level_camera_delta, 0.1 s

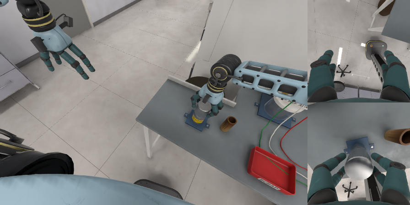R 219 497 322, 0 100 0, 72 0 -69, 56, tips 19 -36 131, 19 36 131, -19 36 131, -19 -36 131. L -276 301 352, 0 100 0, 96 0 -29, 112, tips 19 66 131, 19 -66 131, -19 -66 131, -19 66 131. Base. Camera 617, 0 82 58, 100 0 0

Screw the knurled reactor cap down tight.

R499501499500427500500t500499500i500500500m500500500r500500500 L500500500500500500500 B500500500
